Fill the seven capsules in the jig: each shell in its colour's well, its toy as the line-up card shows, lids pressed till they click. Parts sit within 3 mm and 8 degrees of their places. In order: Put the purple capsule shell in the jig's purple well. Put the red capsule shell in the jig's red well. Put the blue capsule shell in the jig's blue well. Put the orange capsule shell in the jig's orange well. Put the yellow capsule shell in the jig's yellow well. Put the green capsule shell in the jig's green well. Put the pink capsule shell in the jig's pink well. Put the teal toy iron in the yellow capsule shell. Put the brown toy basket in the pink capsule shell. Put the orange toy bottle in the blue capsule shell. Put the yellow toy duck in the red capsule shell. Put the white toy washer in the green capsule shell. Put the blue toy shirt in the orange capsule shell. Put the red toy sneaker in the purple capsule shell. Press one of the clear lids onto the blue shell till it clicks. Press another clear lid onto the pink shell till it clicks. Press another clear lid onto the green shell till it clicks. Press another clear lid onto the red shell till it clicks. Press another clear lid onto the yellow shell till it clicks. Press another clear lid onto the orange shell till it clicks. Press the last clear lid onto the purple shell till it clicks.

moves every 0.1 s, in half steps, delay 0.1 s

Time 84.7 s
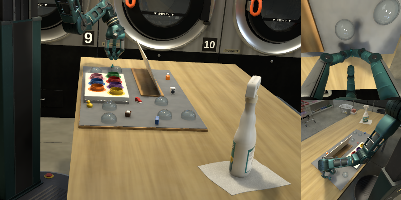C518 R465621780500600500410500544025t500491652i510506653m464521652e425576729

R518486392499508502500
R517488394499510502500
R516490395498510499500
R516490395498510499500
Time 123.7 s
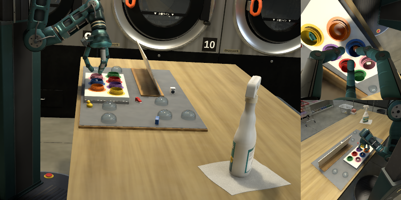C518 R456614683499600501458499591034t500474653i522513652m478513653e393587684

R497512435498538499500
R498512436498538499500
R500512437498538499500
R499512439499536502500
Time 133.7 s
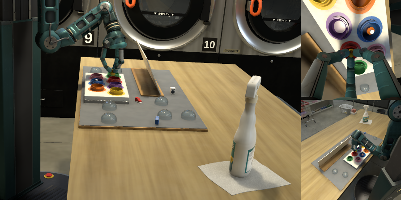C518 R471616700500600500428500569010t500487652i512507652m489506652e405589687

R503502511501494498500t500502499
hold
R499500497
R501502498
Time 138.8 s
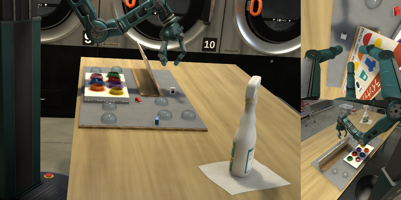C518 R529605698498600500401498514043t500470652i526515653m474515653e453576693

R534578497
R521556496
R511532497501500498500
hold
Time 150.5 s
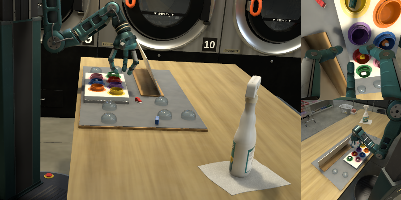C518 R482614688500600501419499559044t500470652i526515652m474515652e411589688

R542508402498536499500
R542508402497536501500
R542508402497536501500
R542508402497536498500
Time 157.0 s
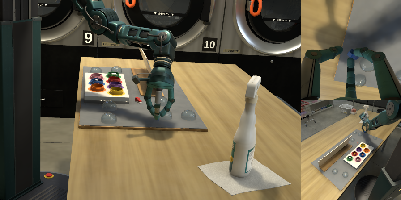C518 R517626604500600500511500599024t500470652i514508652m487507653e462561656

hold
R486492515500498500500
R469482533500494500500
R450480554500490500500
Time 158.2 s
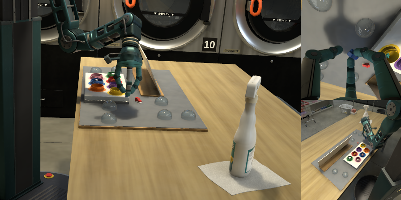C518 R489618635500600500491500600024t500470652i514508652m487507653e431585678

R430490575502486501500
R432492576502488501500
R430494575502488501500
R431496573502486501500
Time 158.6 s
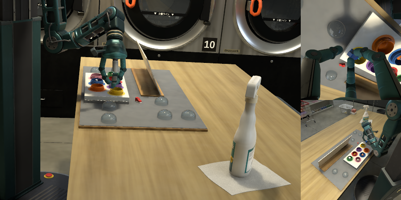C518 R472615654500600500480500598024t500470652i514508652m487507653e414589686

R435498571502488501500
R448504557500490500500
R461506542500492500500
R481506521
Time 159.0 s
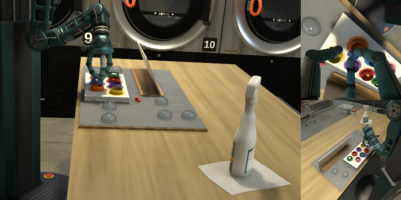C518 R459615667501600499472501596024t500470652i514508652m487507653e397588689

R494502506
hold
R502500501502500501500
R502502501
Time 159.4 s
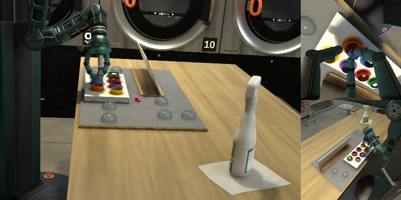C518 R458616669500600500471500596024t500470652i514508652m487507653e393588688

R503516502
R503530502
R502534504
R501530503
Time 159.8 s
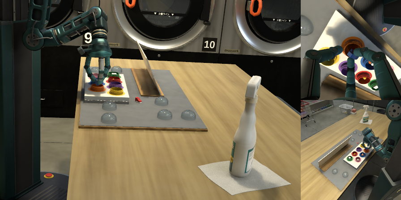C518 R458619669500600500471500596024t500470652i514508652m487507653e393588688

R500520500
hold
R500500500
hold
Rm499501500
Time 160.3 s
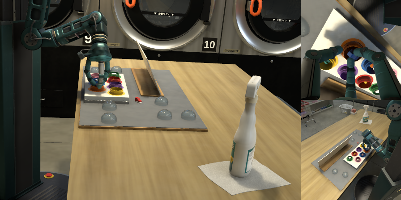C518 R458623670500600500471500596024t500470652i514508652m487507653e391587688

hold
hold
Rm499501500
hold
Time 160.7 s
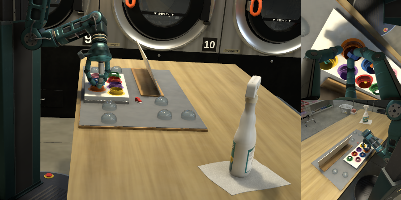C518 R458623670500600500471500596025t500470652i514508652m486508653e391587688

hold
Ri501500500m499501500
hold
Ri501501500
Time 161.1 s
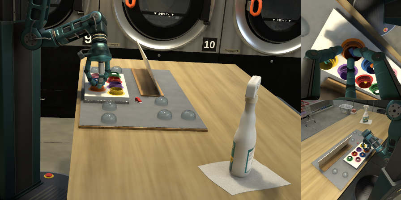C518 R458623670500600500471500596025t500470652i514508652m485509653e391587688

hold
hold
R502484501
R502466504
R510456515
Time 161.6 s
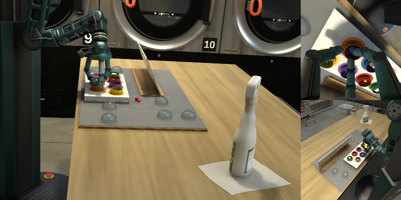C518 R459621670500600500471500596027t500470652i515509652m484509653e391587688

R517456526
R519464527
R515476523i501500500
R509488512
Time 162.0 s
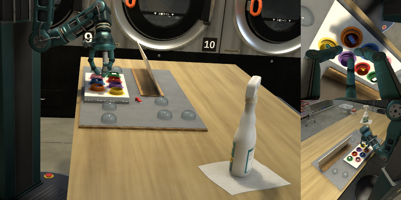C518 R461613674500600500471500596027t500470652i515509652m484509653e399588687

hold
hold
hold
R502500501
R502490501e500490500
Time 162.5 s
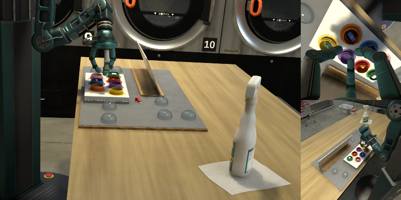C518 R462612676500600500471500596027t500470652i515509652m484509653e401589687

R500474500e500474500
R500460500e500462500
R500458500e500458500
R500466500e498460499
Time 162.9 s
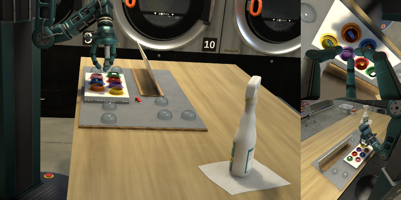C518 R463606676500600500471500596027t500470652i515509652m484509653e402584687

R500480500e496476500
hold
hold
R500500500
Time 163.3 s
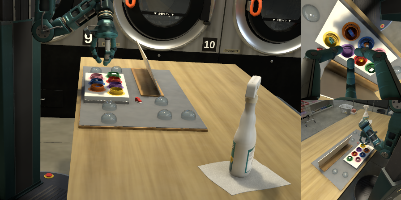C518 R463602676500600500471500596027t500470652i515509652m484509653e401578687

hold
Rt500502500i503502500m497501499
R511504497500504500500t500504500i507504500m493504499
R527510490500510500500
R546524485500518500500
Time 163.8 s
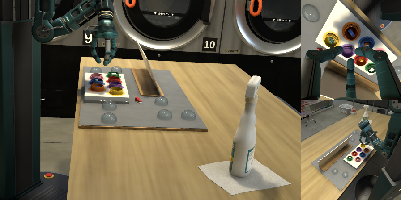C518 R463602676500600500472500596030t500472652i518510652m482510652e402579687

R565540480500526500500
R572550480500530500500
R571550479500532500500
R563544479498532499500
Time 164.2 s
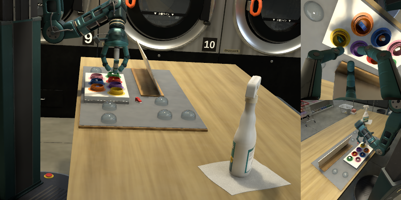C518 R476610672500600501489499599035t500474652i522513652m478513652e413579688

R560540477498534499500
R555536477498534499500
R553534478500532500500
R546530481500530500500
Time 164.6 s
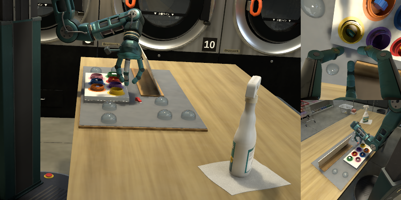C518 R489619667500600500514500599035t500474652i522513652m477513652e427576687

R541524482500528500500
R528514489498518499500
hold
R500500500
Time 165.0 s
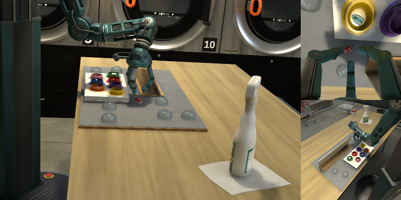C518 R498624663499600500533500594035t500474652i522513652m477513652e438573685

R498500499501500498500
hold
R500500500m501500500
Rt500506500m505497500
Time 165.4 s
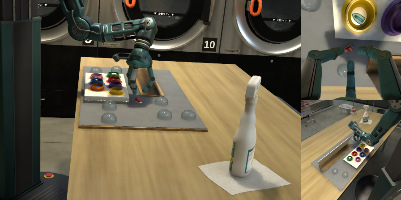C518 R498624663500600500533500594035t500474652i522513652m477513652e438573685

hold
hold
hold
hold
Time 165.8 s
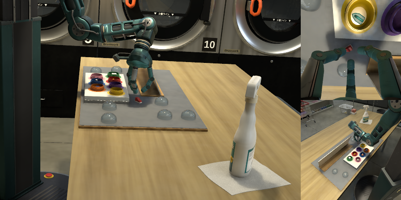C518 R498624663500600500533500594028t500480652i522513652m482511652e438573685

hold
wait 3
R500516500
R500532500
R500538500
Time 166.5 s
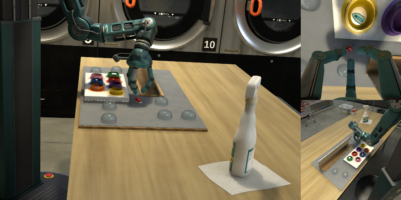C518 R498626663500600500533500594027t500480652i522513652m482510652e438573685

R502532501500498500500
R502518501
hold
hold
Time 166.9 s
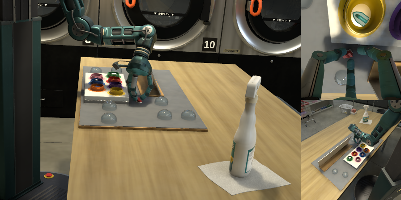C518 R498632663500600500533500595027t500480652i522513652m482510652e438573685

R498500499t500501500m501499500
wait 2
Rt500501500
Rm501499500
Rt500501500
Rt500501500
hold
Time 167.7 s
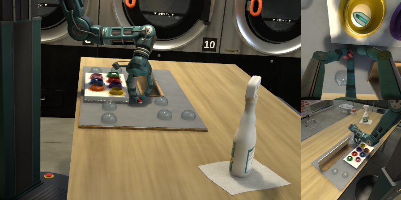C518 R498632663500600500533500595025t500482652i522513652m484509652e438573685

Rt500501500m501499500
Rt500501500
Rt500501500
Rt500501500
Rt500501500m501499500
Rt500501500
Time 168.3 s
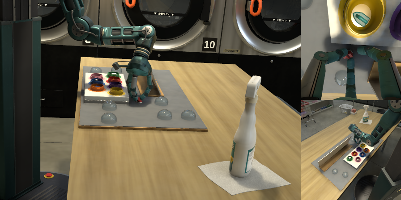C518 R498632663500600500533500595023t500483652i522513652m485509652e438573685

hold
hold
Rm501499500
hold
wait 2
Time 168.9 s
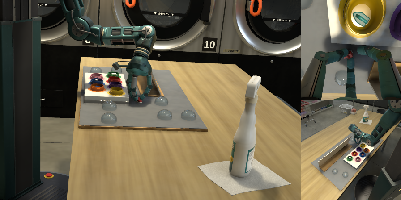C518 R498632663500600500533500595022t500484652i522513652m486508652e438573685

Rt500501500
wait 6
R500490500
R500474500
R500474500
R500488500
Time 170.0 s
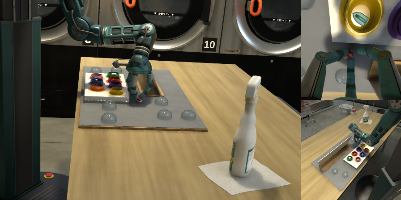C518 R498630663500600500533500595021t500484652i522513652m486508652e438573685

hold
hold
R489484510500496500500
R476470521500490500500
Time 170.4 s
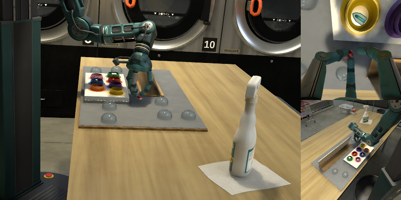C518 R498628663500600500533500595021t500484652i522513652m486508652e438573685

R459464534500480500500
R447466543500472500500
R444472544500470500500
R449478539500468500500
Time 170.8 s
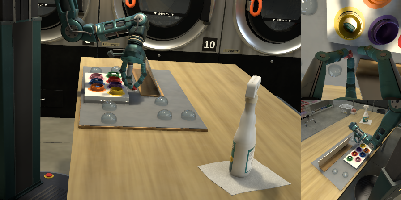C518 R490621670500600500519500598021t500484652i522513652m486508652e428576688

R456482535502468501500
R460488532501468503500
R463492531499468502500
R464496530500468500500
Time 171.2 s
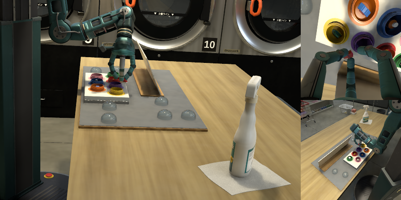C518 R480617678500600500496500600021t500484652i522513652m486508652e416578689

R468502527503470499500
R472508523502472501500
R483506513500484500500
R495502504
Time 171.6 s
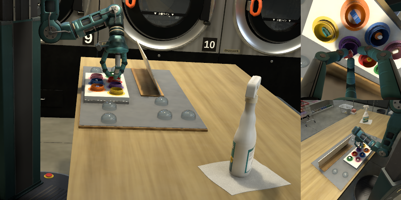C518 R473617684500600500473500596021t500484652i522513652m486508652e407579688

hold
hold
R503512499
R503524499
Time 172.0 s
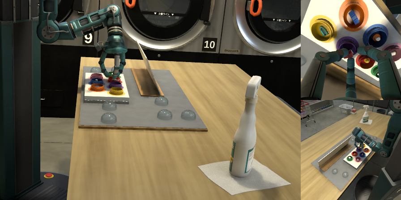C518 R472618684500600500471500596021t500484652i522513652m486508652e405579687

R501528498
R500526500500498500500
R500516500
hold
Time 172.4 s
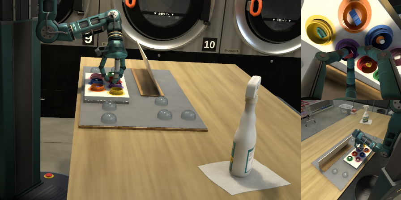C518 R473623684500600500471500596021t500484652i522513652m486508652e404579687

Rt500500501
hold
Rt500499500m499501500
hold
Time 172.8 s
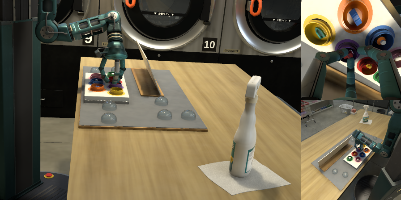C518 R473624684500600500471500596022t500484653i522513652m487508652e404579687

hold
Rt500499500
Rm499501500
hold
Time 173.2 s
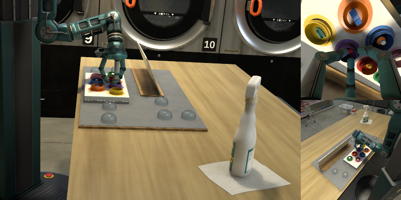C518 R473624684500600500471500596023t500483653i522513652m486508652e404579687

Rt500499500
hold
Rm498501501
Rt500499500
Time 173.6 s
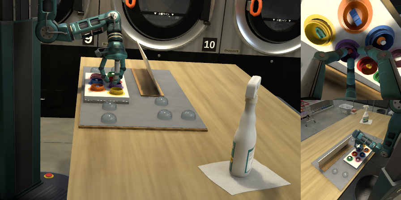C518 R473624684500600500471500596023t500482653i522513652m486508652e404579687

hold
hold
R502482501t500499500
R505464503
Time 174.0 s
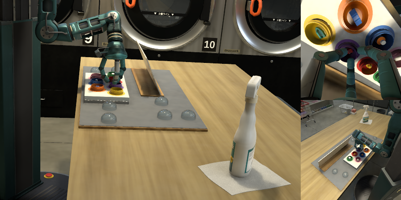C518 R473623684500600500471500596024t500482652i522513652m485509652e404579687

R521454515t500499500
R535456523t500499500m501500500
R537466524
R528478519
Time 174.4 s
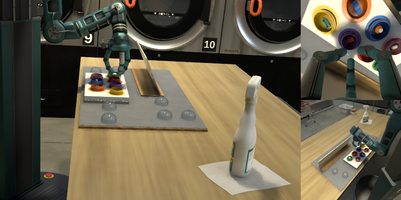C518 R478614687500600500471500596026t500481652i522513652m484509653e411579689

R516490512
hold
hold
hold
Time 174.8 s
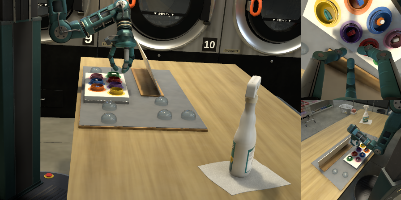C518 R481612690500600500471500596025t500480652i522513652m485509653e416578690

hold
hold
hold
Rt500517496i511506501m515492492
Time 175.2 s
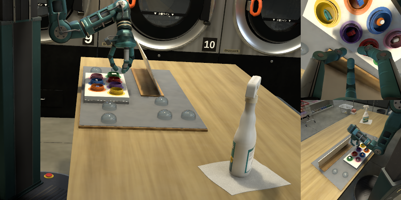C518 R481612689500600500471500596025t500480652i522513652m485509653e416578690

Rt500524487i512507501
Rt500526482i512507501m514492491
Rt500524480i512507500m514492490
Rt500523479i512507500m514492490
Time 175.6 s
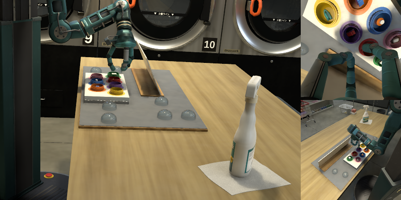C518 R481612689500600500471500596017t500495647i533519653m493504648e416578690

Ri512507499m514492490
Rt500521480i509505499m514492490
Rm514492490
Rt500519482m514492490
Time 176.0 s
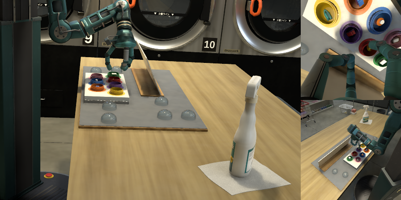C518 R481612689500600500471500596028t500502641i547527653m491505648e416578690

Rt500518483m514492491
Rt500513481m513493489
Rt500510483m512493488
R498500503t500507489m512493488
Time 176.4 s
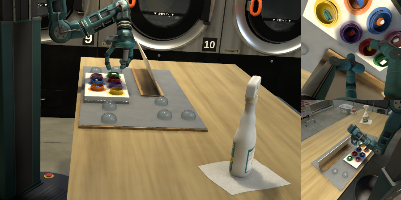C518 R481612689500600500471500596041t500525617i548528653m505497638e416578690

R489500519500492500500t500503493m511494487
R478502538500482500500m509495488
R467506555500474500500m508495488
R461510565500468500500t500500499m507496489
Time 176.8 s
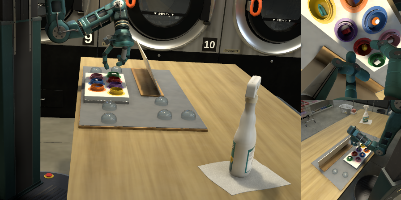C518 R478612694500600500465500594050t500529607i548528653m512493630e414579690

R459512569502466501500m507496489
R460512564502466501500m506496489
R467510555502470501500m506496489
R474508545502476501500t500500501
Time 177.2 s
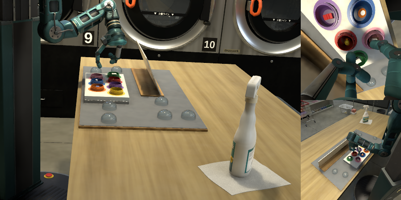C518 R469615709500600499441500581050t500530604i548528653m513492626e408579688

R485504526m507496488
hold
Rt500500502m507496488
R501500498500500500500t500500503
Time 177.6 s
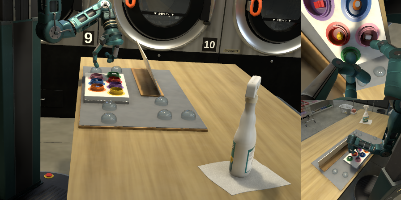C518 R466616714500600500435500576051t500530604i548528653m513492623e407579687

R500504500m506496488
R495526504t500498501
R493546508
R495542504m507496488
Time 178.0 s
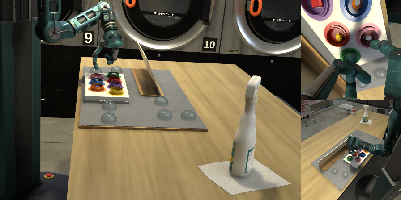C518 R466619714500600500435500576051t500530602i548528652m513492623e406579687

R497528501m507496488
R500514500m507496488
R500504500
Rt500500504m506496488
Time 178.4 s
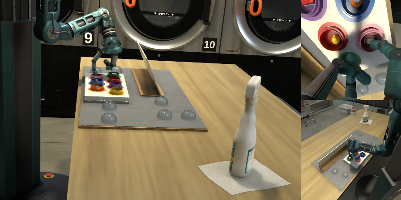C518 R465625715500600500435500576051t500530601i548528652m514492621e405579685

Rt500500505
R500500500t500500505m506496488
R500504500
R500508500t500498503
Rt500498502
R501502498
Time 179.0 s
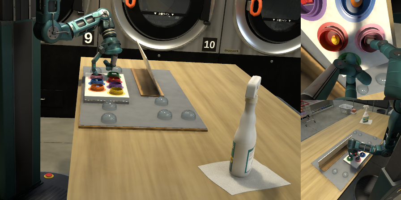C518 R465625715500600500435500576051t500531601i548528652m513493621e405579685

R502502497
R502502497t500499504i500500501
Rm506496488
Rt500499505m506496488
